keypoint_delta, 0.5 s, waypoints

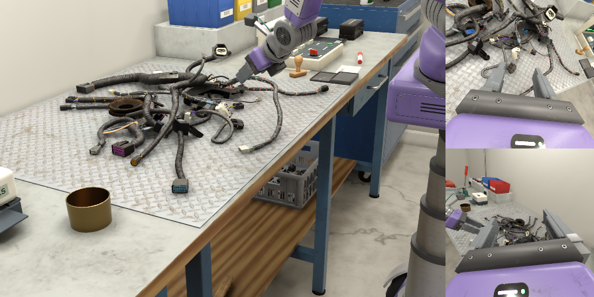R 194 159 1515, -98 7 -20, -21 -39 90, 94. L 63 364 1318, -38 59 71, 78 -20 59, 58. Camera 1404, -1 40 92, 100 3 0

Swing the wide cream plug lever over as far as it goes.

R500500500500500500500500500 L471546614493540467530548450
